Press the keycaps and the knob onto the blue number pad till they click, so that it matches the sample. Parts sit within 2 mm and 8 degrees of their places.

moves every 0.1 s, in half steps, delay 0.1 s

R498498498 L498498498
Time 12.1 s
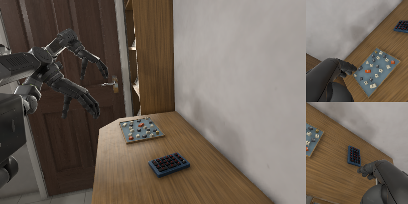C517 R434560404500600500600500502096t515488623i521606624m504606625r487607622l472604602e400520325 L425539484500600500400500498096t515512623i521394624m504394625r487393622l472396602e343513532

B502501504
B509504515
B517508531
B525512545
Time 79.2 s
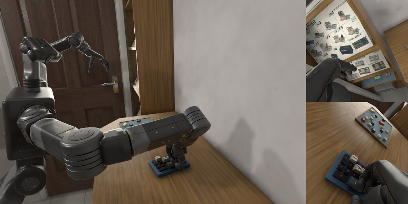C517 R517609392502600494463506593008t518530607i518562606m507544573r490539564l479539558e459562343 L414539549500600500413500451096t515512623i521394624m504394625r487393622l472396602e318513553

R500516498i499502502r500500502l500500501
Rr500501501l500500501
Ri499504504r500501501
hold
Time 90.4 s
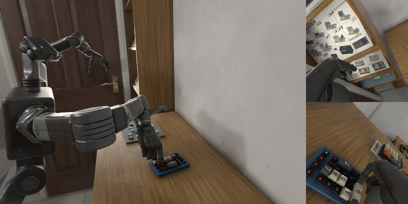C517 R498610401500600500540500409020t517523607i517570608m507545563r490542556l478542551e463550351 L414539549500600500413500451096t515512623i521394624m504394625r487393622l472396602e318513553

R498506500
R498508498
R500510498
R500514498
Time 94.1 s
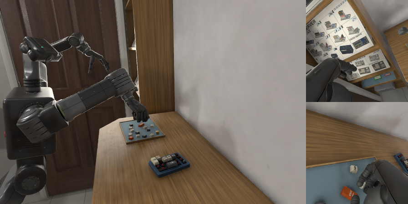C517 R480609495499600499585500448008t518530606i518564608m506544574r490541566l479539560e467538432 L414539550500600500413500451096t515512623i521394624m504394625r487393622l472396602e318513553

R500508498
hold
hold
hold
R500508496
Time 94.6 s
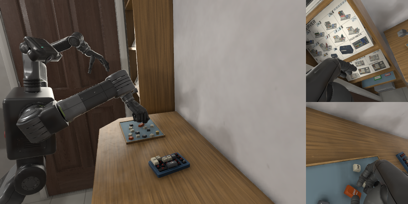C517 R480611495500600500585500448008t517530606i518564608m506544574r490541566l479539560e467540433 L414539549500600500413500451096t515512623i521394624m504394625r487393622l472396602e318513553

R500516496
R500516498
R500510498
hold
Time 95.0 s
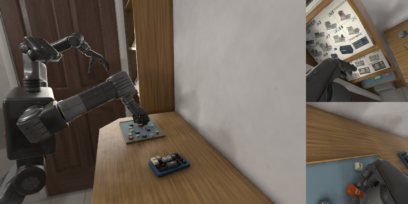C517 R480613495500600500585500448008t517530606i518564608m506544574r490541566l479539560e467541434 L414539549500600500413500451096t515512623i521394624m504394625r487393622l472396602e318513553

hold
Rt500503500i500497500
Rt500505500i500495500
hold
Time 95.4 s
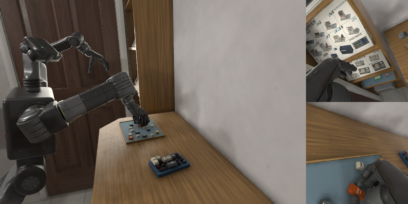C517 R480614495500600500585500448005t518533606i518562608m506544574r490541566l479539560e467542434 L414539549500600500413500451096t515512623i521394624m504394625r487393622l472396602e318513553

Rt500502500
Rt501502498i501496498m500500499l500500499
Rt501505496i502493496m500500497r500500497l500500497
Rt501509495i502490494
Rm500500497r500500497
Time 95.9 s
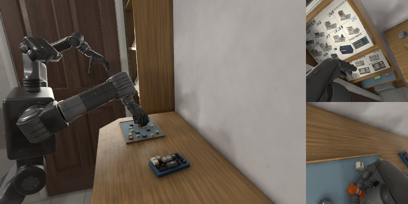C517 R480614495500600500585500448005t518533606i519561608m506544572r490541564l479539558e467542434 L414539549500600500413500451096t515512623i521394624m504394625r487393622l472396602e318513553

Rt500510495i501490495m500500497r500500497l501501498
Rt501511495m500500497l501501498
Rm500500497r500500497l501501498
R500496498m500500497r500500497l500500498
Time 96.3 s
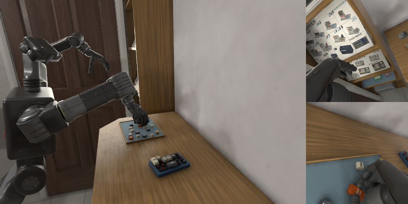C517 R480614495500600500585500448005t518532606i518561608m506544568r490541561l479540555e467542434 L414539549500600500413500451096t515512623i521394624m504394625r487393622l472396602e318513553

R500486498
R500472496m500500497r500501497l500500498e496482496
R502462482502502500500e498472484
R507456465500504500500
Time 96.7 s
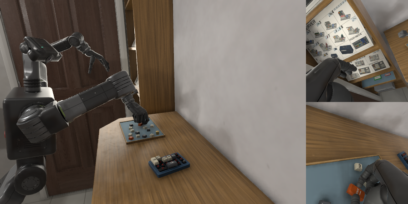C517 R480611495500600500585500448005t518532607i518561608m506544566r490541558l479540553e467540433 L414539549500600500413500451096t515512623i521394624m504394625r487393622l472396602e318513553

R514452438500510500500m500501498r499501499l500501499
R520456414500514500500
R523472401500516500500
R524488397500516500500e516486412
